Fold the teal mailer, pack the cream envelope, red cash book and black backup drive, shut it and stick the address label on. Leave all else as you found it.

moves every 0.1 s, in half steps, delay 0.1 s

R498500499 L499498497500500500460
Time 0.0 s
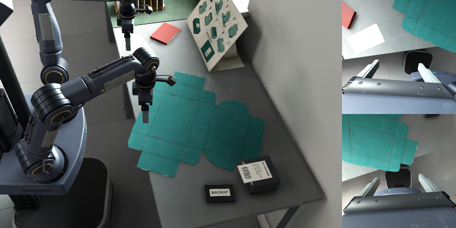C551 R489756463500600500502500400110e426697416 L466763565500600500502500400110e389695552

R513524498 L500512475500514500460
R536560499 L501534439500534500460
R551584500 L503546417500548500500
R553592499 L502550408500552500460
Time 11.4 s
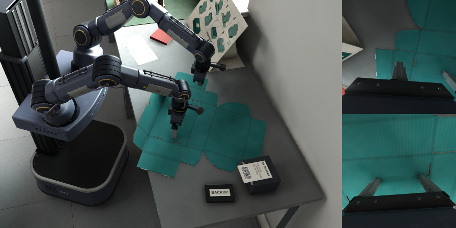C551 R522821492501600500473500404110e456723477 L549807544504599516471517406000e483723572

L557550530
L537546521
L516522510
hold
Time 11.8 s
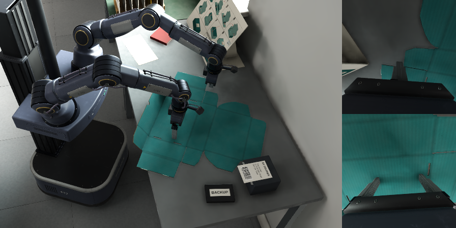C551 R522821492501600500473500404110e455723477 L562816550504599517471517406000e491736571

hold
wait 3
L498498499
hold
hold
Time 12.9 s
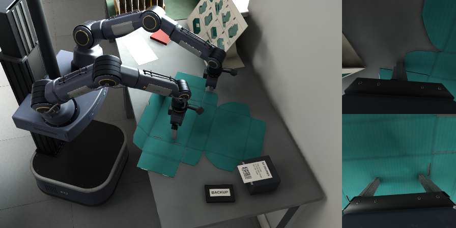C551 R522821492501600500473500404110e456723477 L562820550505598517471517406000e492738571

R492520504
R494520504 L499502497
L495500490
L494500481
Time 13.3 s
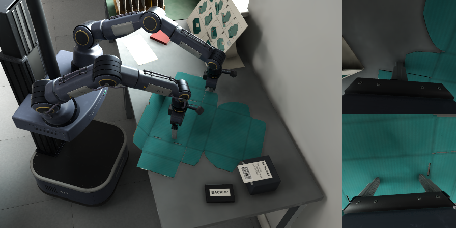C551 R522821492501600500473500404110e456723477 L562822550505598517472518406000e492739571

L495500484
hold
R494520506 L497494491
L497488491
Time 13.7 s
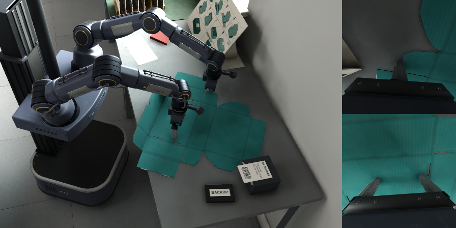C551 R522821492501600500473500404110e456723477 L562822549505598518472518406000e492739570

L497480491
L496472488
L493464483
L491460476
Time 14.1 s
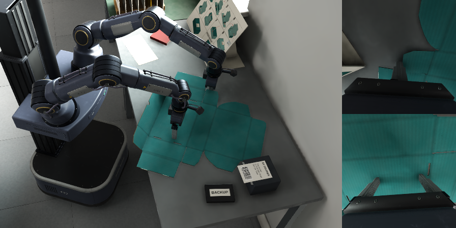C551 R522821492501600500473500404110e456723477 L562817548505598518472519406000e491737570

L489460469493500502500
L489462465488500504500
R494520504 L487466458484500505500
R493520502 L486474453482500504500
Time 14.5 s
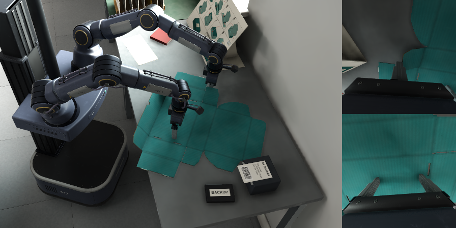C551 R522821492501600500473500404110e456723477 L560808544503599514472514405000e489735569

L484494442482502504500
L479512430482502504500
L478522427488500504500
L481516437
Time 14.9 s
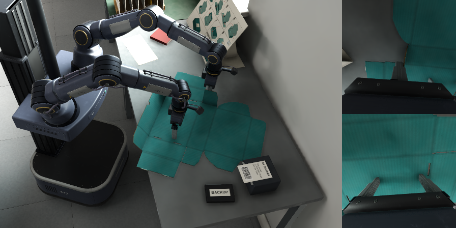C551 R522821492501600500473500404110e456723477 L557808532500600502471502404000e489735568

L481524443496500499500e503516478
L484534448
L486546459
L490550467
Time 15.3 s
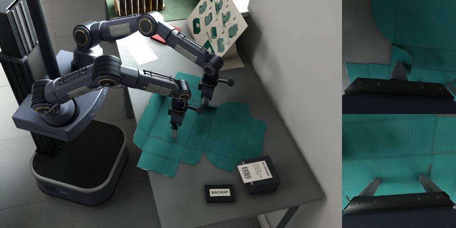C551 R522821492501600500473500404110e456723477 L553814520500600500471500404000e489738563

L494532481
hold
L498500499
hold
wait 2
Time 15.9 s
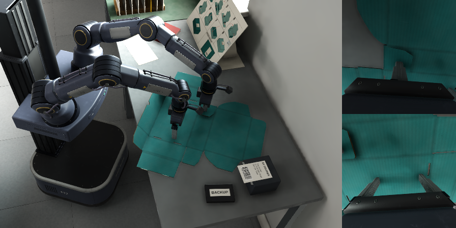C551 R522821492501600500473500404110e456723477 L553820517500600500472500404000e490741560

hold
L497494501502500501500
L493462515507500498500
L487428533514500496500
L469424553516500495500
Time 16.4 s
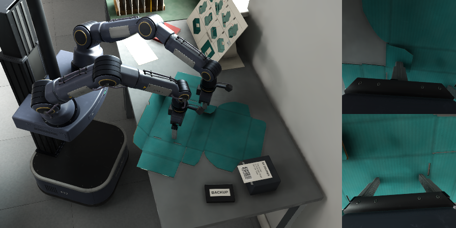C551 R522821492501600500473500404110e455723477 L552814519501600503471504404000e489739560

L453440564518500496500
L450462578518500496500
L455480588518500496500
L466494596518500496500
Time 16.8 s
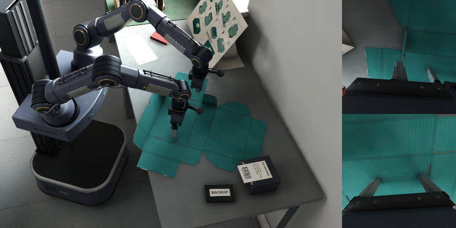C551 R522821492501600500473500404110e456723477 L543803534505599516472517406000e481723567

L473502599518500496500
L479508599516500495500
L484512598514500496500
L490518598511500498500
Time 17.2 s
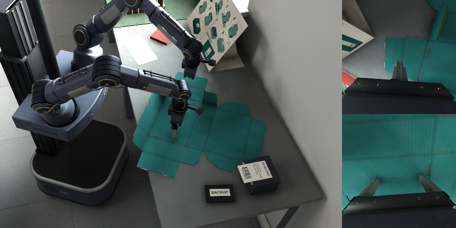C551 R522821492501600500473500404110e456723477 L538804555509595529472530409000e474713575

L500528593
L506544582504500499500
L507556568
L502538537500500500500
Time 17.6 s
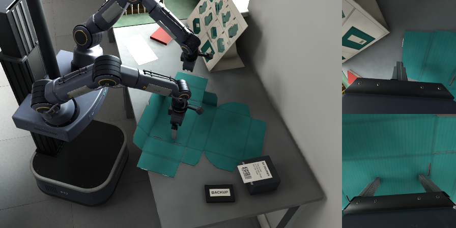C551 R522821492501600500473500404110e456723477 L538812574510594533473534410000e474712582

hold
L500498500
hold
L498502499
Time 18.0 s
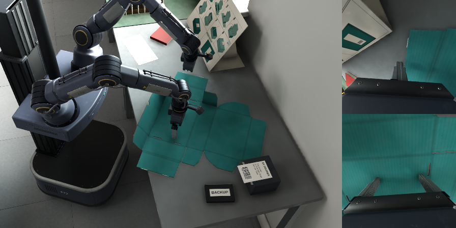C551 R522821492501600500473500404110e456723477 L539815578510594533473534410000e475713584

L498516499
L500530500
L500528500
L498518499
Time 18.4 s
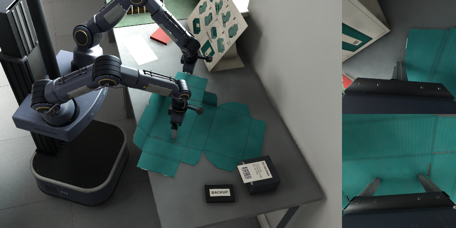C551 R522821492501600500473500404110e456723477 L539820578510594533473534410000e477715583

R492520504 L498508499
R494520504 L499502497
L496500488
L494500481
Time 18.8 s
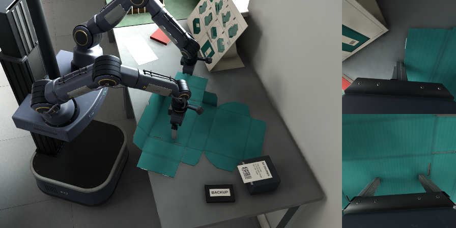C551 R522821492501600500473500404110e456723477 L538821578510594533473534410000e478716582

L495500484
hold
R494520506 L496494488
L496488488
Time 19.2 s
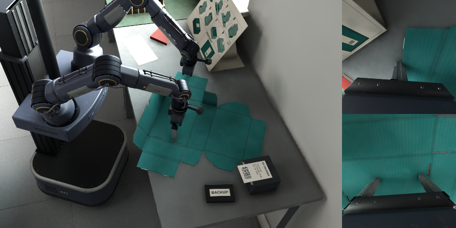C551 R522821492501600500473500404110e456723477 L538821576510594534473535410000e477716581

L496482486
L495476484
L492466478
L492458472496500501500
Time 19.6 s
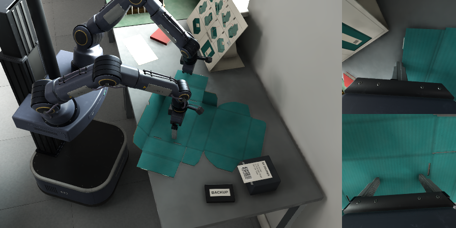C551 R522821492501600500473500404110e456723477 L538817576510593534473535410000e476714581

L489458465484500503500
L487462456472500508500
L486470453470500509500
L485476451472500508500
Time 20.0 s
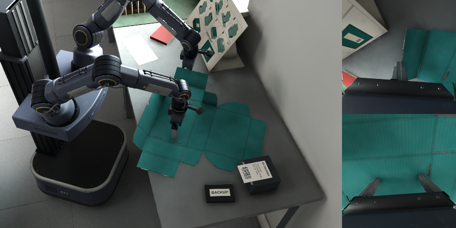C551 R522821492501600500473500404110e456723477 L536808571507597524472525407000e473711585

L484486446482500504500
L484494446
L486498449e504502489
L487500451
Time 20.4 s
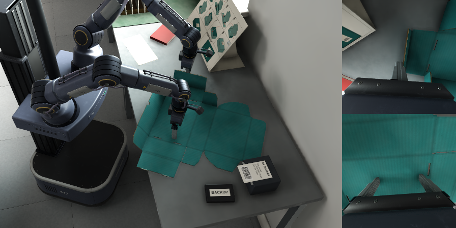C551 R522821492501600500473500404110e456723477 L533805561504599514472515405000e471709587

R493520502 L486506453
L485504457
L488476466
R493520502 L492448472497502501540
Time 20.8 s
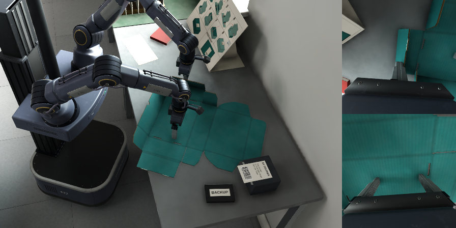C551 R522821492501600500473500404110e456723477 L531805551504599514472514405000e472710583

L493444451491500503540
R492514497500498500460 L491454425484502505540
R488482479499498496460 L487466413484514505540
R481446458497500491460 L486474417486528504540
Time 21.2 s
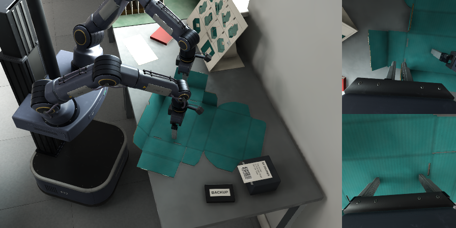C551 R522821492501600500473500404110e455723477 L529794539502600506469506405023e470709581

R472422444497500484500 L483482427491540503540
R459422440495500484460 L482492441497548503540
R444432441494502485460 L485502457500550500540
R431440449496502486460 L487510464500552500536
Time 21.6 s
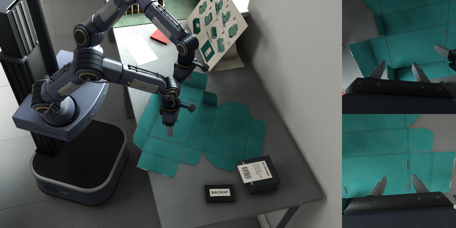C551 R515806480512599497473500404063e442711471 L526791524499600501442500419081e472710577

R417454466496500486460 L489516471498552499500
R406468479496500486460 L491520476498550499500
R400472490494502485500 L493524483500550500500
R399476491496502486500 L494526485500550500500
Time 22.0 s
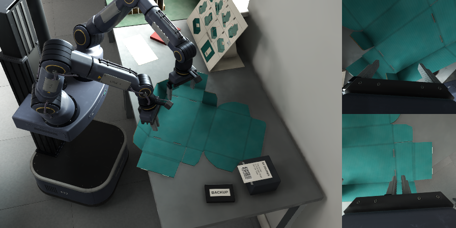C551 R496797473523597494472500404005e420699466 L524795518500600500415500447110e474713575

R397488493496502488500 L494528487500552500500
R403508493495502490500 L494528487501550498500
R425544496498500493500 L494532487500550500500
R455578495499500497500 L495532490498550499500
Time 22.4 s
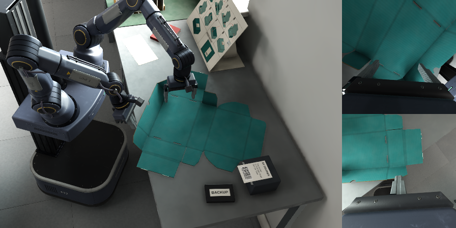C551 R475797471533594490471500404000e396694464 L522801515500600501401500484110e477716574

R482596498 L497536491498550499500
R496594499 L495542490500548500500
R500558500 L494558492500538500500
L497572497500526500500
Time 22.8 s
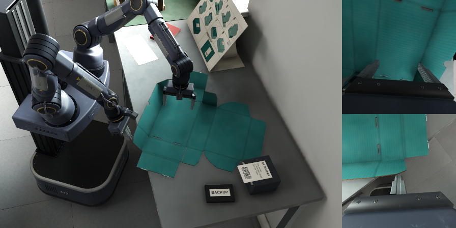C551 R471816471532594490471500404000e408695466 L522811512500600500402500521110e481721573

L496558499500512500500
R497498501 L496538499
L500522500
L499520502
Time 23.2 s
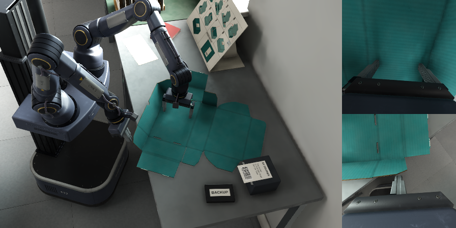C551 R471817471533594490471500404000e411696468 L521821512500600500404500529109e485726571

L499522504500500500500
hold
hold
hold
R527488490
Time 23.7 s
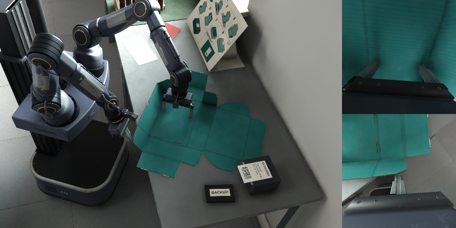C551 R471817471533594490471500404000e411696468 L521821512500600500404500529110e485727570

R553474482
R563466483
R562464491
R560466510502500501500
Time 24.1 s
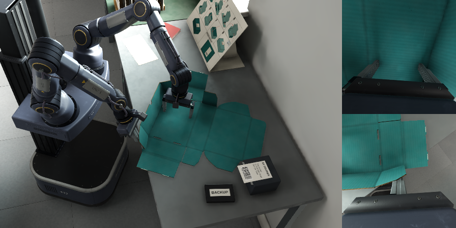C551 R482812467533594490471500404000e412697465 L521821512500600500404500529110e485727570

R556468529501500503500
R540476549503498509500
R526486566504500514500
R510502571505500516500
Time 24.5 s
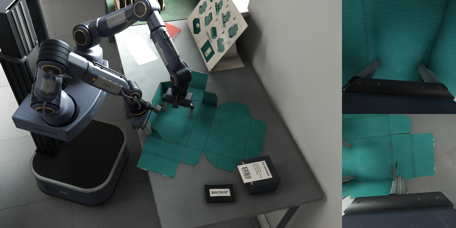C551 R492806475528596492472500404000e418699465 L521821512500600500404500529110e485726570

R499516571505500516500
R491532564506500515500
R488534553504500514500
R513502513500500513500
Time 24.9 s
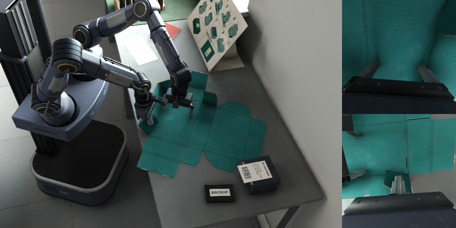C551 R492811489516599495471500404000e427701470 L521821512500600500404500529110e485726570

R542468474496500511500
R556462447492500510500
R560474436492500512500e537528485
R559488431492502512500e544536483
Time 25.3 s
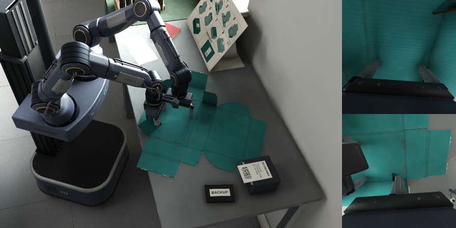C551 R501806483507599492472494404000e433704470 L521821512500600500404500529110e485726570

R558494427492502510500
R555496430493500508500
R555498430493500508500
R556504428493500508500
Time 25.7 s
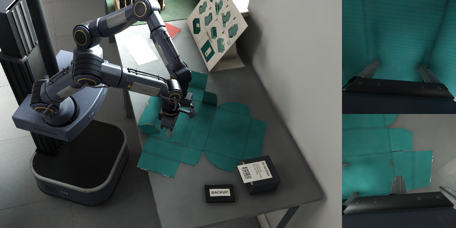C551 R514805467499599487472487405000e442713467 L521821512500600500404500529110e485726571

R553510429494500504500
R553518429
R550526432498500499500
R539540439
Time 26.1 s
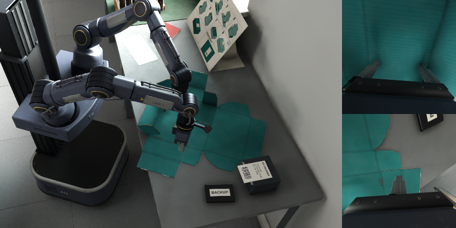C551 R525808452495599484472483405000e452724464 L521821512500600500404500529110e485726571

R527550450
R513534473
hold
R499500502
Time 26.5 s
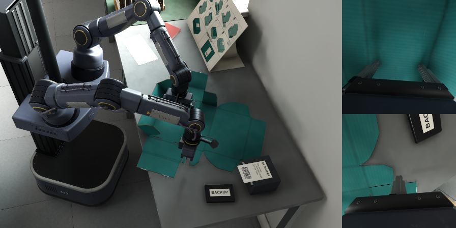C551 R531816443495599484472483405000e459735461 L521821512500600500404500529110e485726571

R499500502
hold
hold
R499498502
hold
hold
R499498502
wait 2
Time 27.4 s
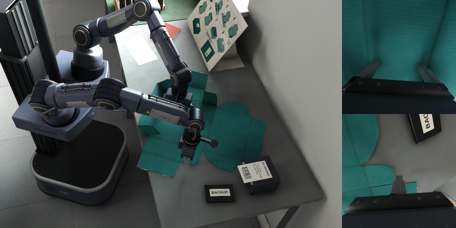C551 R531816443496599483472483406000e459735461 L521821512500600500404500529110e485726571

R500516500
R500532500
R498532499
R497518501
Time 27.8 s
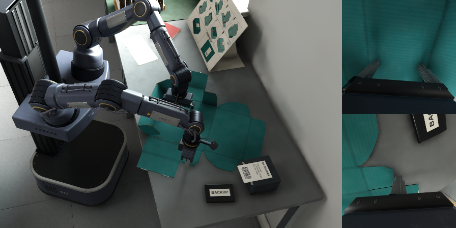C551 R531820443496599483472483406000e459736461 L521821512500600500404500529110e485726571

R500506500 L497522501
R501502503 L498522499
R503500509
R504500518
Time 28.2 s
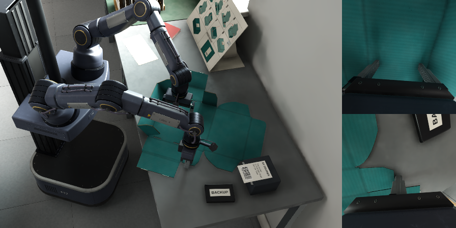C551 R531822443496598483472483406000e460737461 L521821512500600500404500529110e485727570

R503500516
R502498513502500501500
R502494511
R502488511
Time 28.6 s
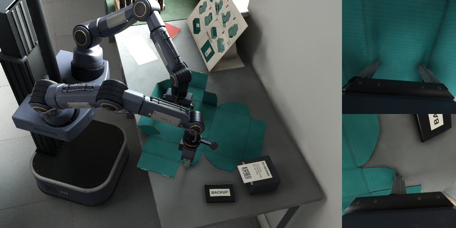C551 R531822444495598483471482406000e460738462 L521821512500600500404500529110e485726570

R502480513
R503474516
R504466520
R506462527
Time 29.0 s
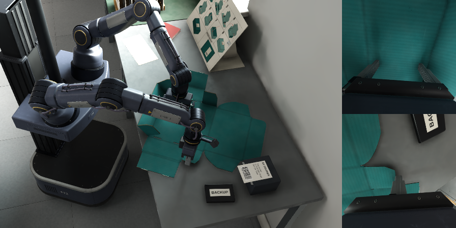C551 R531817445495598482471481406000e460736463 L522821512500600500404500529110e485726570

R507460534507498498500
R508464539512498496500
R511470544516498495500 L497522501
R512478551518500496500 L499522502
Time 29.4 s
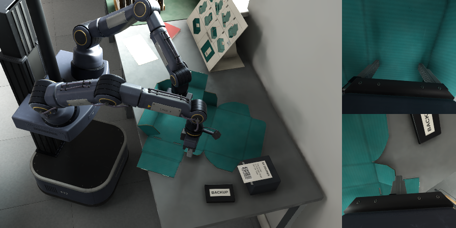C551 R533808449497599486471486405000e459733464 L522821512500600500404500529110e485727570

R516496560518500496500
R519514570518498496500
R518516565514500496500
R517514563 L499522504
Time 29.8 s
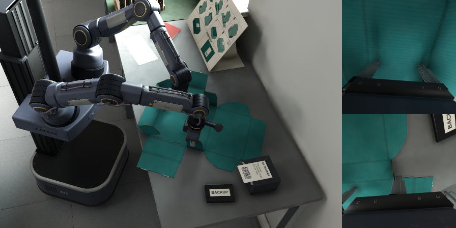C551 R536808461500600498471498404000e459734465 L522821512500600500404500529110e485727570

R516526560
R512536551
R509546541
R507550534
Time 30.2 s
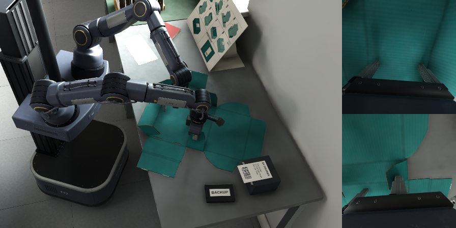C551 R540814473500600500471500404000e463737470 L522821512500600500404500529110e485726570

R504532520
hold
R500500500
hold
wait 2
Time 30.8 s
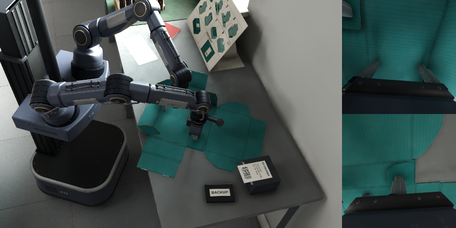C551 R540819477500600500471500404000e465740473 L522821512500600500404500529110e485726570

hold
R498494499
R487462489493500502500
R472428478486500504500
R448424474482500504500
R427444471481500506500
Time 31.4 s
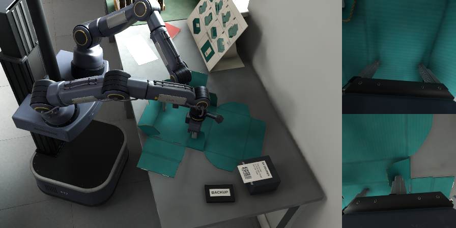C551 R538811474499600495471495404000e462734473 L522821512500600500404500529110e485726570

R418464462483500507500e445432481
R416480449483500507500
R420494437484500505500
R426504431484500505500
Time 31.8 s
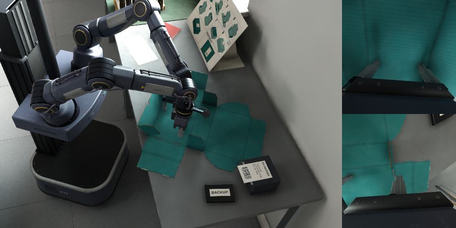C551 R521803466495598482472481406000e450719470 L522821512500600500404500529110e485726570

R430510426483500507500
R434512425485500506500
R440518421489500502500
R447528419493500502500
